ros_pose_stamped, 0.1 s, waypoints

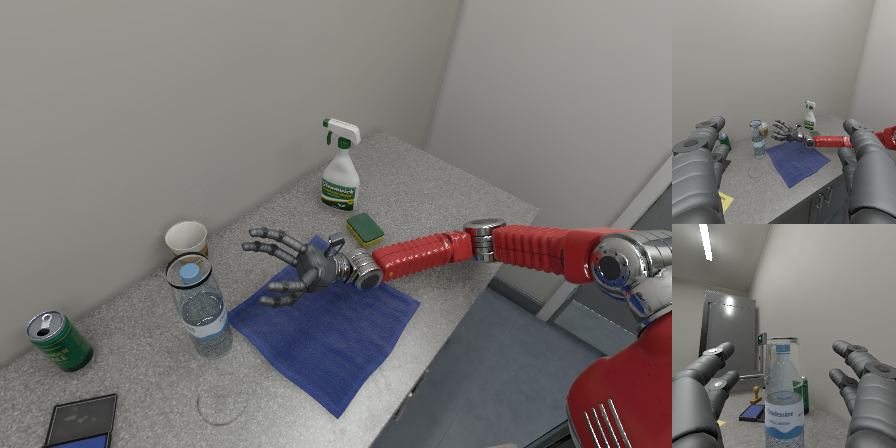R 598 -403 1132, 87 19 45, 21 -98 0, 109, tips 18 -63 147, 18 62 147, -18 62 147, -18 -63 147. L 443 59 1420, 20 -97 -12, -98 -19 -6, 126, tips 18 74 147, 18 -74 147, -18 -74 147, -18 74 147. Camera 573 22 1672, -16 -68 -72, -98 17 6
right_pose: {position: {x: 0.5981, y: -0.4030, z: 1.1317}, orientation: {x: -0.520, y: -0.055, z: -0.848, w: 0.089}}
right_gripper: {position: 0.1094}
right_thumb: {thumb_x: 0.0185, thumb_y: -0.0630, thumb_z: 0.1467}
right_index: {index_x: 0.0184, index_y: 0.0624, index_z: 0.1466}
right_middle: {middle_x: -0.0184, middle_y: 0.0622, middle_z: 0.1469}
right_ring: {ring_x: -0.0184, ring_y: -0.0628, ring_z: 0.1466}
left_pose: {position: {x: 0.4426, y: 0.0594, z: 1.4204}, orientation: {x: 0.565, y: -0.490, z: 0.525, w: 0.406}}
left_gripper: {position: 0.1261}
left_thumb: {thumb_x: 0.0184, thumb_y: 0.0740, thumb_z: 0.1466}
left_index: {index_x: 0.0184, index_y: -0.0741, index_z: 0.1465}
left_middle: {middle_x: -0.0184, middle_y: -0.0741, middle_z: 0.1465}
left_ring: {ring_x: -0.0184, ring_y: 0.0741, ring_z: 0.1465}

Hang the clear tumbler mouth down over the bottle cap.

right_pose: {position: {x: 0.5844, y: -0.4059, z: 1.1364}, orientation: {x: -0.519, y: -0.059, z: -0.848, w: 0.086}}
right_gripper: {position: 0.1091}
right_thumb: {thumb_x: 0.0185, thumb_y: -0.0624, thumb_z: 0.1467}
right_index: {index_x: 0.0184, index_y: 0.0628, index_z: 0.1465}
right_middle: {middle_x: -0.0184, middle_y: 0.0626, middle_z: 0.1468}
right_ring: {ring_x: -0.0184, ring_y: -0.0626, ring_z: 0.1470}
left_pose: {position: {x: 0.4429, y: 0.0593, z: 1.4207}, orientation: {x: 0.565, y: -0.490, z: 0.525, w: 0.405}}
